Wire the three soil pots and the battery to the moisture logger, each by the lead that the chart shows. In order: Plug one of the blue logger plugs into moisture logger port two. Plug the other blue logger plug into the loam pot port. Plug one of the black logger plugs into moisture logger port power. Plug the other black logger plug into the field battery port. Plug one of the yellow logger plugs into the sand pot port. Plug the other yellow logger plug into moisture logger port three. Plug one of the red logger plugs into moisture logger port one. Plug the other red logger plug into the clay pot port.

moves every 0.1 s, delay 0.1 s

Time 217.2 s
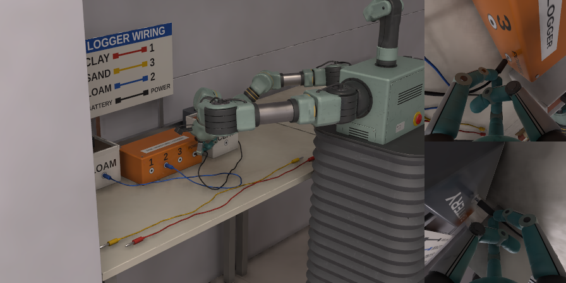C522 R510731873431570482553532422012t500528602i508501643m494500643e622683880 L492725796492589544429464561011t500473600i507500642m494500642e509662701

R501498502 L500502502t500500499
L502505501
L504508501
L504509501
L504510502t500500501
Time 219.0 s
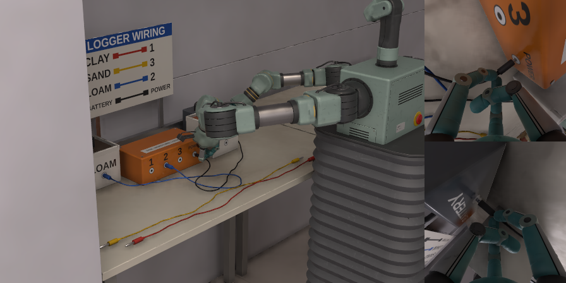C522 R510731874431570482553533422012t500528602i508502643m494501643e622683880 L494731797491589544429463561011t500472601i506498643m494499642e508665702

Lt500499501
hold
hold
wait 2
L496496504501499502500
L492494506502499503500
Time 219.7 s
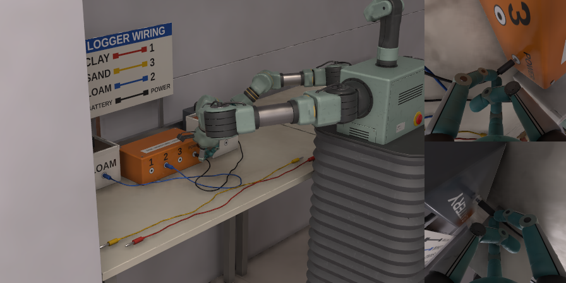C522 R510731874431570482553533422012t500528602i508502643m494501643e622683880 L494731797491589544429463561011t500471602i506499643m494499642e508665702

L489493509503499503500
L487492512503499503500
L486493514503499503500
L486493515
L488495511t500501498
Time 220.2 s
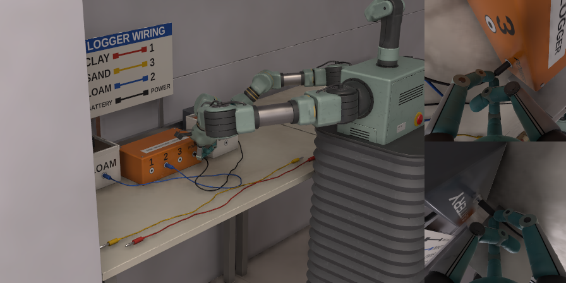C522 R510731874431570483553533422012t500528602i508502643m494500643e621683880 L491730799489588546430460559015t500471602i506493644m493494644e508665704

L492495507m515510489
L498497501t500501498i487511490
L503499496
L506500494500500501500m514507491
L507501494t500500501i488508491m514505492
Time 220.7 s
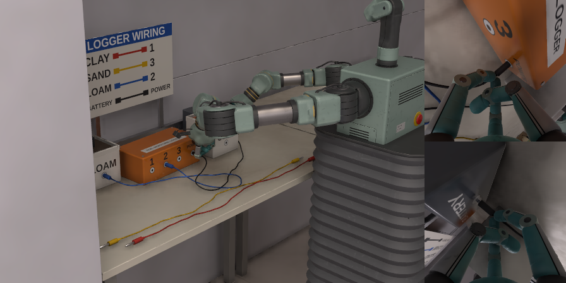C522 R510731874431570482553533422012t500528602i508502643m494501643e621683880 L490730801488588547430459558012t500472600i505496643m492497643e508665705

hold
L504500497
hold
L503499498
hold
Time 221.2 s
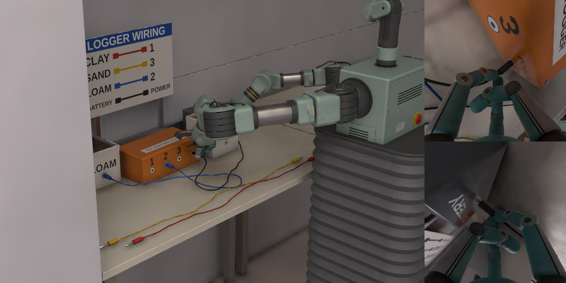C522 R510731874431570482553533422012t500528603i507503643m494501643e622683880 L490730800488588547430459559011t500473601i506501642m493501643e508665703

hold
Rt500500498i486494491m512497492
Rt500500497i486494490m513497491
hold
Ri486495491
hold
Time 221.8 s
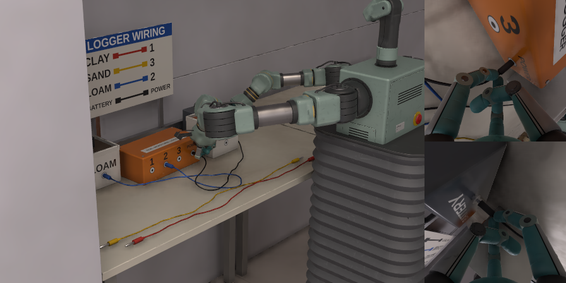C522 R510731874431570482553533422012t500528600i507502643m494500643e622683880 L491730800488588547430459559011t500472601i506501642m493502642e508665703

Rt500500501
hold
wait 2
R501498505502502502500
R499498509503503503500
R497497513504504504500
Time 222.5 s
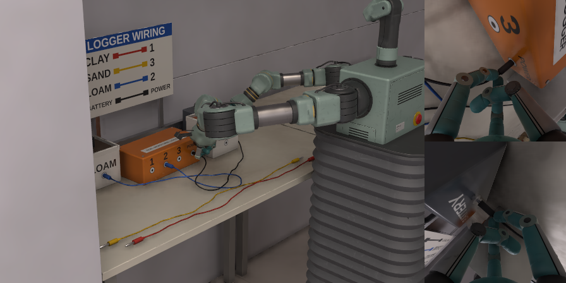C522 R510731874430570483552533421012t500528601i506502643m493501643e622683880 L491730800488588547430459559011t500472601i506501642m493502642e508665703

R495496515504504504500
R493495516
R493495517 Li489503493m512502493
R494496515 Lt500499501i489504492m512503492
Rt500500501 Lt500499502i489505492m512504492
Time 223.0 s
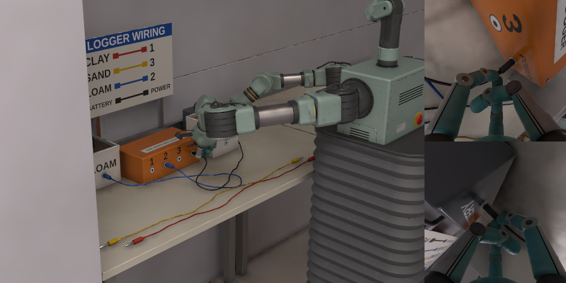C522 R508730878428568488549537421017t500528601i504510643m491506645e621683880 L491730799488588547430459559010t500472601i505501642m494501642e508666703

R499498504 Lt500500501m513504492
R501499500t500500502i493491495 Lt500501498m513504492
R502499499t500500501m512493493 Lm513505491
Rt500500498 L500498501500500500500i488505492
Rm511496493 L500498501
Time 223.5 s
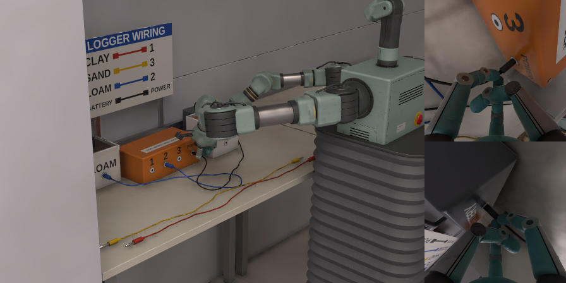C522 R509730878427568488548538421017t500528602i505510643m492506645e621683880 L491730799488588546430460559010t500472600i505502641m494502642e508666703

Ri492494495 Lm513506491
R501499500500500500500 L501498500500500500500i489506491
Lt500499501
Lt500499502
R501498500 L500498501t500499502
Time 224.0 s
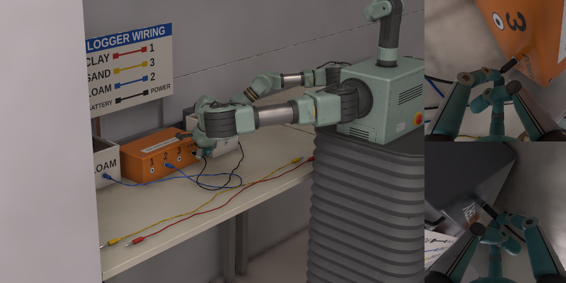C522 R509731878427568488548538421016t500528600i505509643m492505644e622683880 L492731799489588546430460559012t500472600i505505640m494504641e508665703

hold
Lt500501498
R501498500
R501499498
hold
hold
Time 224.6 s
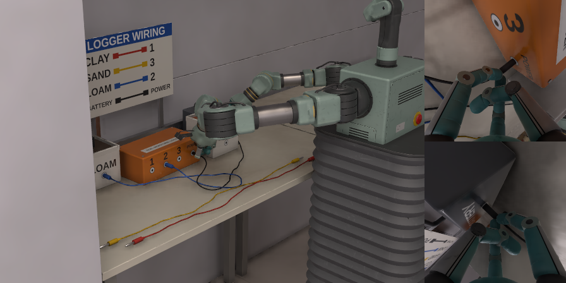C522 R509731877428568488548538421016t500528600i505508643m492504644e622683880 L491731799489588546430460559014t500473600i505507639m495507640e508665703

Lt500500501
Lt500499501
Lt500499502
Lt500499502
Lt500500501i508485508m492485507
Lt500501498
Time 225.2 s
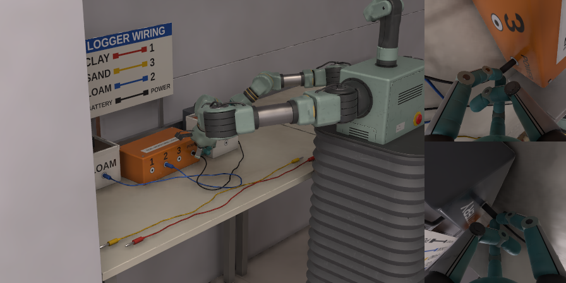C522 R509731877427568488548538421015t500528600i505508643m492504644e622683880 L491731799489588546430460559015t500472602i506507639m494507640e508665703

Lm493488505
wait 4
Lt500499501
Lt500499502
Lt500499502
hold
hold
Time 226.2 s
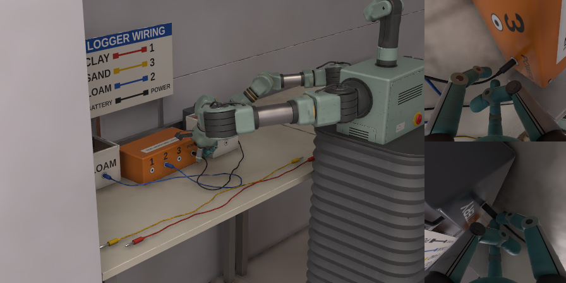C522 R509731877427568488548538421015t500528600i505508643m492504644e622683880 L491731799489588546430460559023t500471602i513492647m487492646e508665703

Rt500500502i507504500m493504499
Rt500499499i507504499
hold
Ri507503502m495503501
Ri503499504m499501503
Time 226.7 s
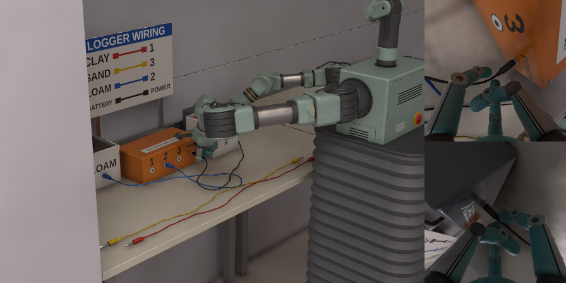C522 R508731877427568488548538421024t500527599i511511642m486507643e622683880 L491731799489588546430460559023t500471602i513492647m487492646e508665703

Rt500500501i500497503m502500503
Rt500501501i499496502
Rt500501501
Rt500501502i500499501
hold
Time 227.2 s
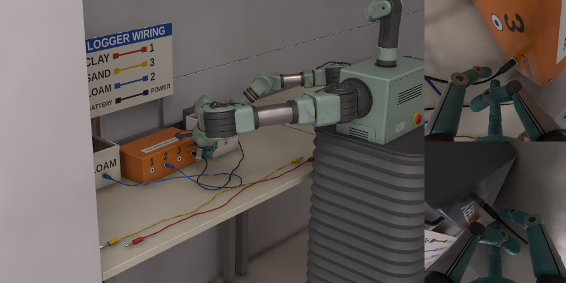C522 R508731877427568488548538421024t500528600i513508646m487508646e622683880 L491731799489588546430460559023t500471602i513492647m487492646e508665703

Rt500500502
Rt500500501
hold
Rm500500501
hold
hold
R503498499
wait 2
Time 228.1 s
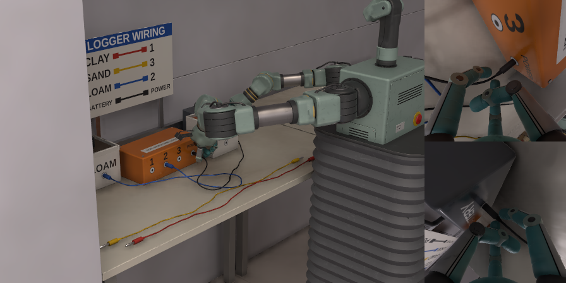C522 R508731877427568488548538421024t500529602i514508647m487508647e622683880 L491731799489588546430460559023t500471602i513492647m487492646e508665703

R502498499
hold
hold
R505495499 L503495498
R509491498 L505491495
R514484497 L506484492500500501500
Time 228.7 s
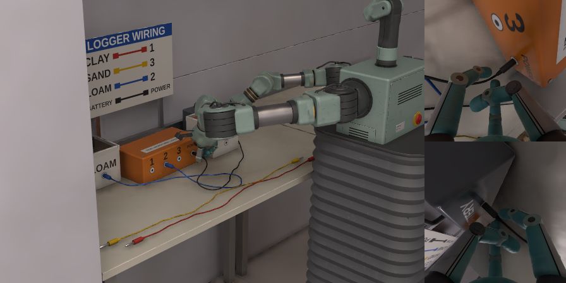C522 R509730877427568488548538421024t500528603i514508647m487508647e622683881 L491730799489588546430460559023t500471602i513492647m487492646e508665703

R517478495 L508478490499500501500
R519469492 L509467489498500502500
R520461489 L511457488498500502500
R521450485501500499500 L511449489497500503500
R522443481504500496500 L512445489497500503500
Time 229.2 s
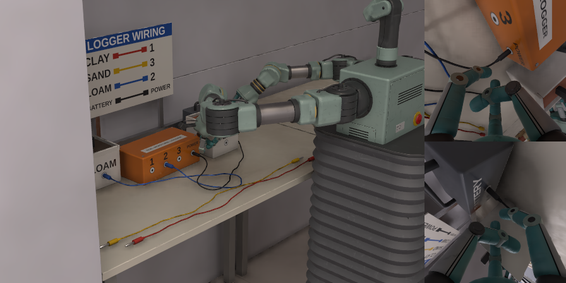C522 R516719874427568489548538421024t500528603i514508647m487508647e629678886 L494719794487588545431459559023t500471602i513492647m487492646e509661699

R521438477508500493500 L512443491497500503500
R520438475512500490500 L511443493497500503500
R518444474512500489500 L511448495
R515453475511500490500 L510455496497500502500e500478506
R513467478509500492500 L509466497e500482505
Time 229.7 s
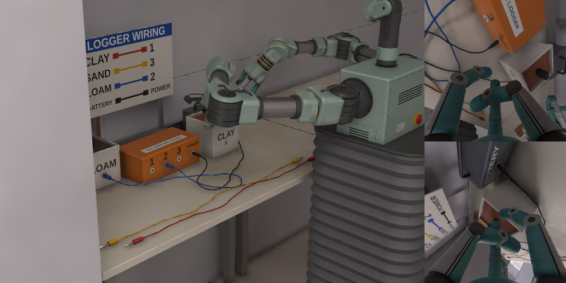C522 R524696865435576498552543426024t500529602i514508647m487508647e630657888 L498696791483589542432459561023t500471602i513492647m487492646e511653696

R510478482507500494500 L508476498498500502500
R508488489 L506486499
hold
L502497500500500500500
R501498500
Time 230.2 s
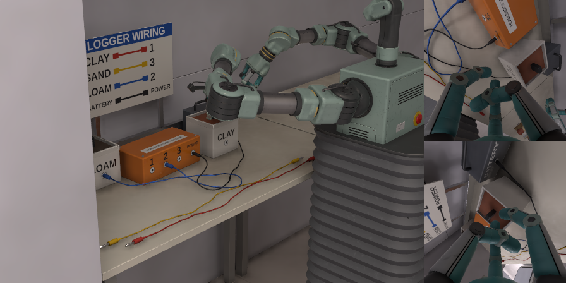C522 R527689859440580504555545429024t500529602i514508647m487508647e627645885 L500689790481590540433459562023t500471602i513492647m487492646e511648697

hold
hold
Lt500510521i507496499m493496499
Lt500514524i508495500m491495500
L502498500t500514520i509495501m490495501
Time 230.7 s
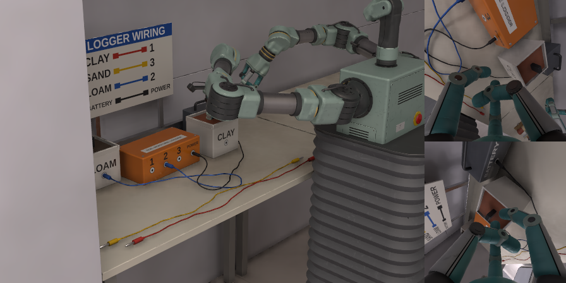C522 R526689859440580504555545429024t500528603i514508647m487508647e627645885 L500689790482590540433459562025t500476614i516491646m484491646e511648697

Lt500513511i511494502m489493502
Lt500520517i511494501m488493501
Lt500523517i510494501m489493501
Lt500524514i510494500m489494500
Lt500527512i510494500m489494500
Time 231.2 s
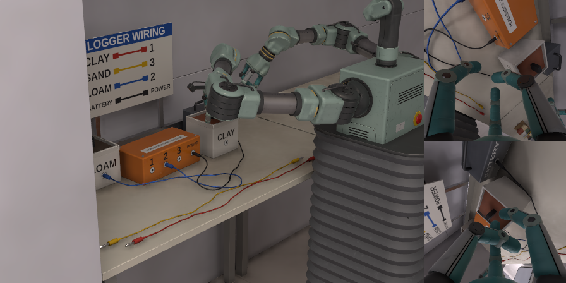C522 R526689859440580504555545429024t500529602i514508647m487508647e627645885 L500689790482590540433459562037t500506643i531482648m467481648e511648697

Lt500529509i510494499m489494499
Lt500527505i510494499
Lt500524501i507496499
Lt500525499
Lt500524497
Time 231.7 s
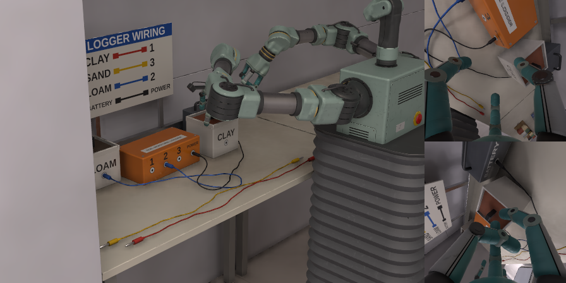C522 R526689859440580504555545429024t500529602i514508647m487508647e627645885 L500689790482590540433459562084t500548654i545474647m455474647e511648697

Lt500524495
L501494501499503500500t500524493
L500486503499508500500t500523491
L498483510497515500500t500523490
L496487519496523500500t500522488
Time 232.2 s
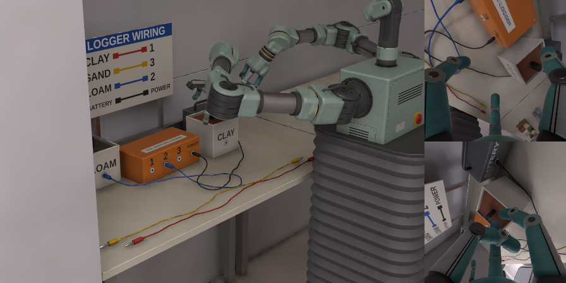C522 R526689859440580504555545429024t500528603i514508647m487508647e627645885 L500687791484590540436460565111t500587644i545474647m455474647e511647698

L494495527495528501500t500521486
R502499500 L493504530495531501500t500519484
L493508532495531501500
L493509532495532502500t500505495
L493507532495532502500
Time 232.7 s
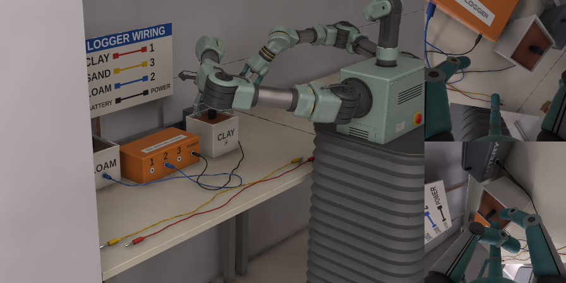C522 R526689860440580504555545429024t500528603i514508647m487508647e627645885 L497687802499593537467465588131t500616624i546474647m455474647e508644709

L493505533496532503500
L491503533496531503500
L489503532496531504500
L487506530496531504500
L486509528497532505500t500499500
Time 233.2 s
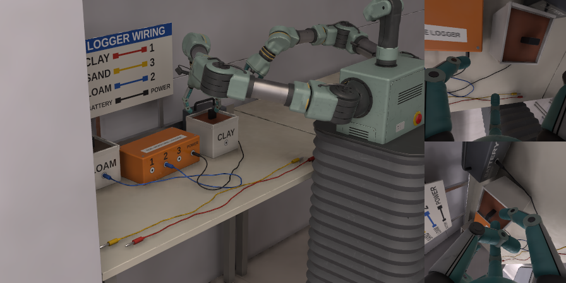C522 R527689859440580504555545429024t500529602i514508647m487508647e627645885 L493689815510595528511471595131t500616624i546474647m455474647e506642729

L486512527497532505500
L487513526498532505500t500498501
L491512526498530505500t500497502
L498508524499526505500
L504503521499521505500
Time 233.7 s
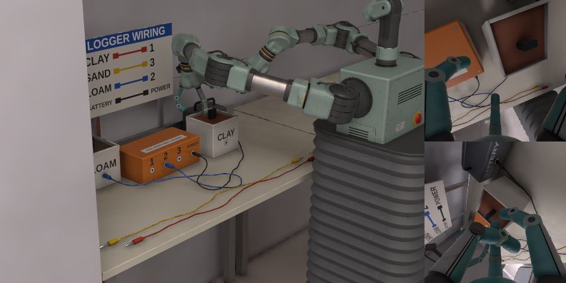C522 R527689859440580504555545429024t500529602i514508647m487508647e627645885 L487695826515597518553476581129t500613626i546474647m455474647e509641749

L509499517499515504500
L509497511499509502500
L507497506500504501500
hold
hold
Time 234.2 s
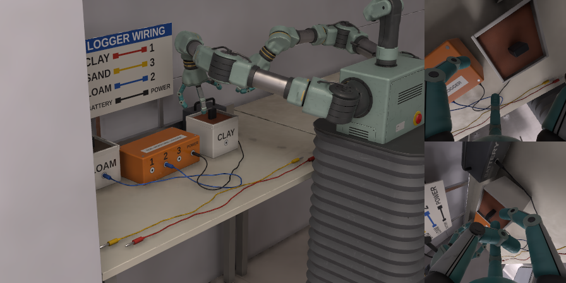C522 R527689860440580504555545429024t500528603i514508647m487508647e627645885 L489695832515598515567479571128t500612626i546474647m455474647e512641759

hold
hold
hold
hold
hold
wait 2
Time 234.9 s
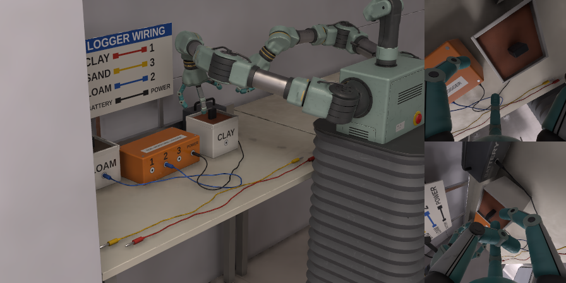C522 R527689860440580504555545429024t500528603i514508647m487508647e627645885 L489695832514598515567479571128t500612626i546474647m455474647e512641759

L502507498
L502515498
L502525498
L502530499
L502533499
L503533500
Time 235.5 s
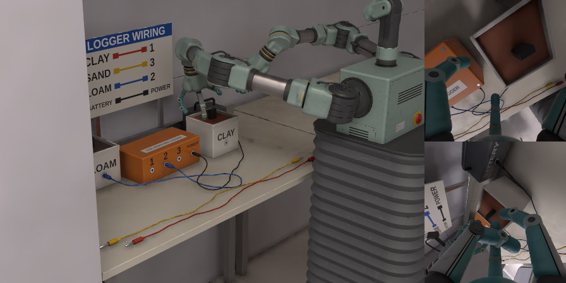C522 R527689859440580504555545429024t500529603i514508647m487508647e627645885 L489702832514598515567479571128t500612626i546474647m455474647e511645758

L504529501
L505523502
L506517503
L508511506
L512506509
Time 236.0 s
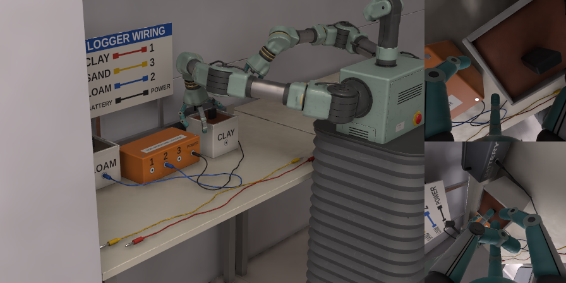C522 R527689859440580504555545429024t500529602i514508647m487508647e627645885 L490714832514598515567479571128t500612626i546474647m455474647e510652758

L515501513
L516499515
L517498515
L519499517i500506500m500506500
L522499519i500514499m500513500
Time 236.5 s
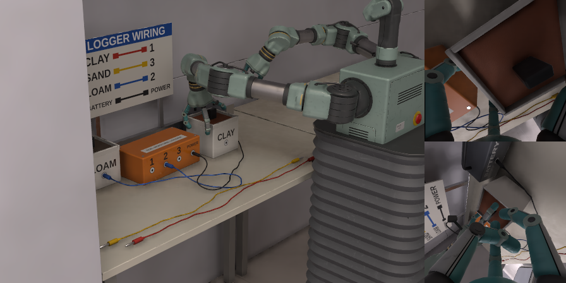C522 R526689859440580504555545429024t500529603i514508647m487508647e627645885 L494716836514598515567480572133t500612626i545467646m454467646e511653761

L524499522i496517499m504517500
L526499523i493519500m507519501
L525499522i495516501m505516501
hold
hold
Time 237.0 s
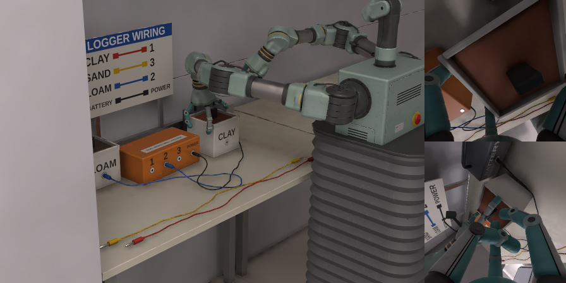C522 R526689858440580504555545430024t500528603i514508647m487508647e627645885 L496716839512598514566482573142t500612626i545458645m454456644e513652766

hold
hold
hold
hold
L515499509502502498500
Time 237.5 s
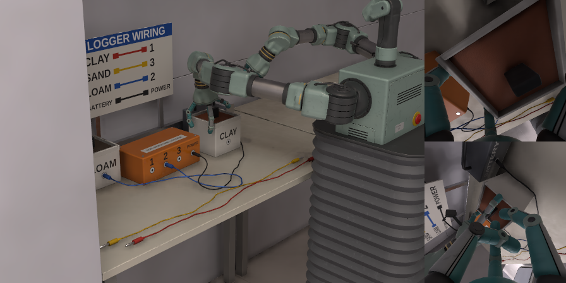C522 R526689859440580504555545429024t500529602i514508647m487508647e627645885 L498716841512598513567482572142t500612626i545456644m454455644e513652767

L514499509
L514499509
L516499512
L519499515
L521499517
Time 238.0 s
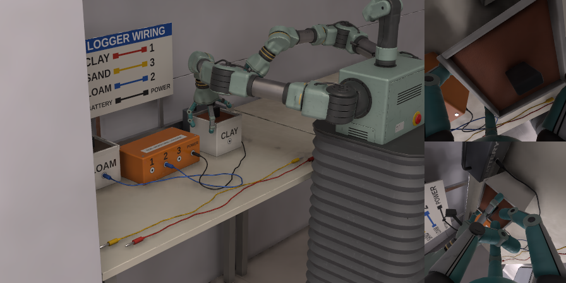C522 R526689859440580504555545429024t500529602i514508647m487508647e627645885 L499716842512598514567482572142t500612626i545458645m454457644e514652767

L522499517
L521499516
hold
hold
hold
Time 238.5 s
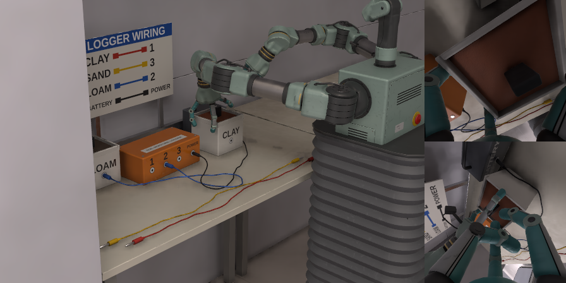C522 R526689859440580504555545429024t500528603i514508647m487508647e627645885 L500716844512598513567482572142t500612626i545456644m454455644e515652769

hold
hold
hold
hold
hold
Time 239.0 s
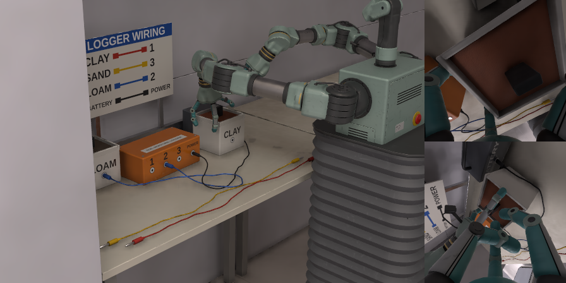C522 R526689859440580504555545429024t500529603i514508647m487508647e627645885 L502716845512598514567482572142t500612626i545457645m454456644e515652770

L506499501
L499499494
L493499488
L490498485
L490496485i496513500m504512500
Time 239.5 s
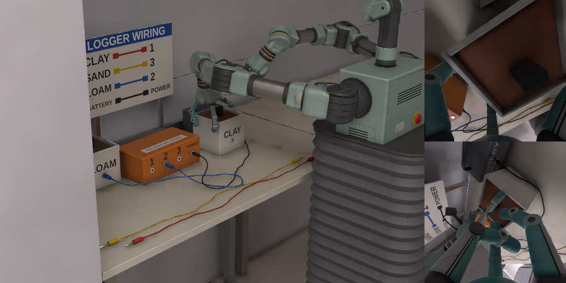C522 R527689860440580504555545429024t500529602i514508647m487508647e627645885 L500716843513598514567481571134t500612626i545466646m455466646e514652767

L491491487i497510500m503509500
L493482489i498507500m502506500
L495472491
L496463494i499502500
L499469496
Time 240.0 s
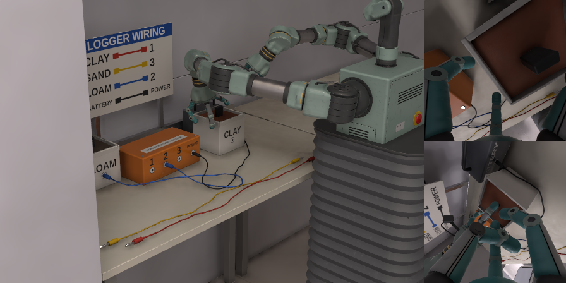C522 R527689860440580504555545429024t500529603i514508647m487508647e627645885 L496712839514598515568479571120t500612626i542480646m458479646e512650763

hold
L502493499
hold
hold
L501486499
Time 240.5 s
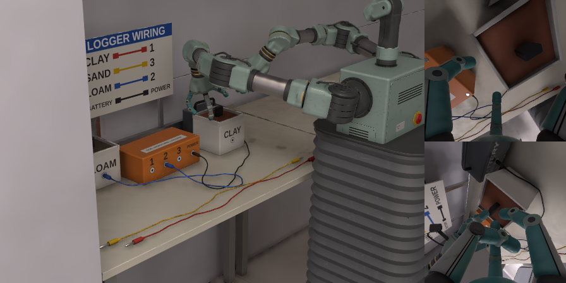C522 R527689860440580504555545429024t500528603i514508647m487508647e627645885 L495704838514598515567479571120t500612626i541481646m459480646e512646762

L500469498
L500465498
hold
L502490499
hold
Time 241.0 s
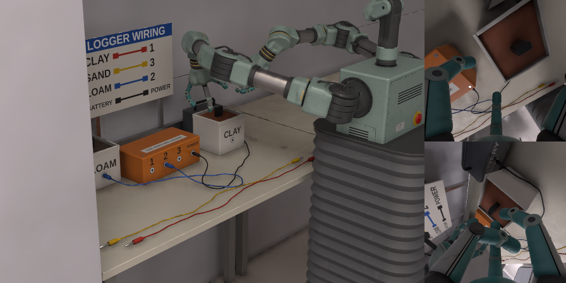C522 R527689859440580504555545429024t500529602i514508647m487508647e627645885 L495696837514598515567479571120t500612626i541481646m459480646e513641762

hold
hold
Lt500493507i488502501m512503501
Lt500481515i492500503m508501503
Lt500479516i492501503m508502503
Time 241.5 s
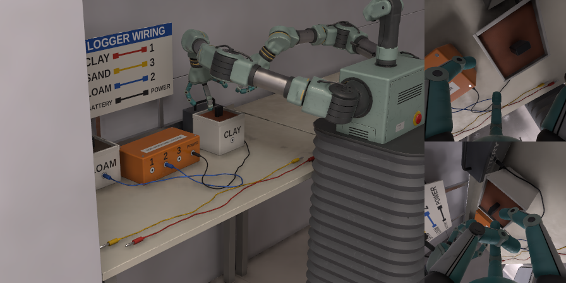C522 R527689860440580504555545429024t500529602i514508647m487508647e627645885 L495695837514598515567479571115t500610628i539481647m461480646e514640763

Lt500480512i491504501m508504501
Lt500477510i490505500m510505500
Lt500476509i489506499m511506499
Lt500470507i489506499m511506499
Lt500468503i489506498m511506498
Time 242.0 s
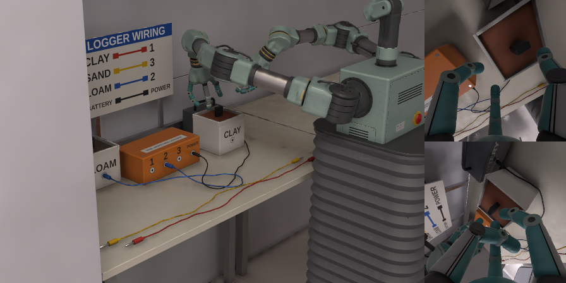C522 R527689860440580504555545429024t500528603i514508647m487508647e627645885 L495695837514598515567479571071t500574649i524486649m475486649e514640763

Lt500468500
Lt500469496m505503499
Lt500470492
Lt500471489
Lt500473486
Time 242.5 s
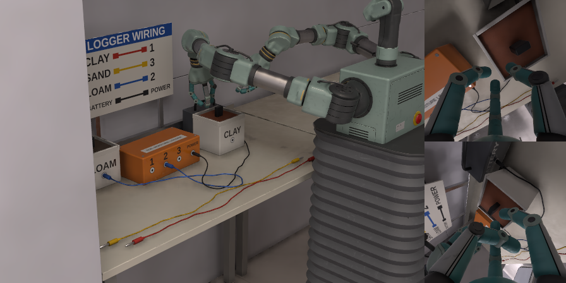C522 R527689860440580504555545429024t500529603i514508647m487508647e627645885 L495695837514598515567479571021t500523649i514492647m486492647e514640763

Lt500476483
R503499498500502499500 L499499495500496500500t500478480
R506500495501505498500 L493500487501490500500t500482481
R510501491502510497500 L490497478501482500500t500486484
R512502488503514496500 L490491470501475499500t500488487
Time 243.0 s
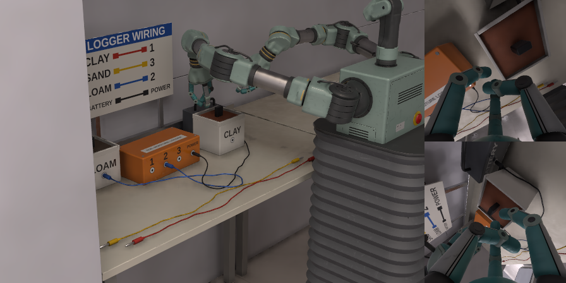C522 R527689859441581505554544428024t500529602i514508647m487508647e626644885 L494695836514598516565479573015t500484622i514492647m487492647e513641761

R511500487503517495500 L493484467501469499500t500493486
R508498487503518495500 L496480466502467499500t500496492
R507497486503518494500 L492482462502466500500t500500496
R508499483503518494500 L484489456501466500500t500501497
R511503480502518493500 L477497448501465499500
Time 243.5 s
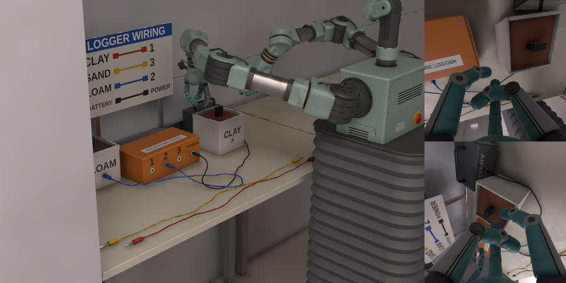C522 R531689855449584521540544419024t500529603i514508647m487508647e621638880 L490690824507597522530477593023t500472605i514492647m487492647e508639743

R514508477502518493500 L473503442501465499500t500500496
R516511476501518493500 L473507437502465500500t500500496
R517513475501519493500 L474509435501466500500
R517514476500519494500 L476510435501466501500
R517515477500519494500 L477511435501466501500
